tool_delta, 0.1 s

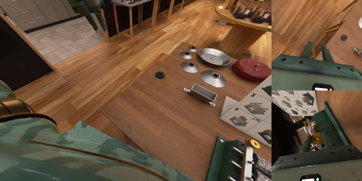R 554 409 -188, -30 14 94, -17 96 -20, 37. L -166 172 478, 13 94 32, 97 -6 -23, 35. Base. Camera 1320, 0 82 58, 100 0 0

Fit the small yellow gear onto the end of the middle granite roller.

R499502504500500500490 L500500500 B500500500
